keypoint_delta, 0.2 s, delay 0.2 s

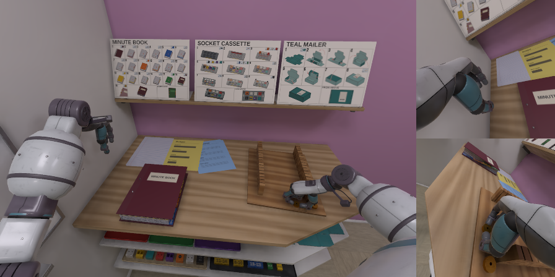R 400 728 539, -5 100 4, -90 -6 43, 9, tips 24 36 132, 27 78 135, 9 54 82. L -432 468 651, -1 100 6, 25 6 -97, 52, tips 21 -22 153, 30 -94 154, 6 -94 154. Base. Head -26 34. Camera 737, 0 56 83, 100 0 0

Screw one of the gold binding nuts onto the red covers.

R493489502492499503508499495t501505498i501495498m500502497 L503497508500500495498500503t500500500m500500500 B500500500
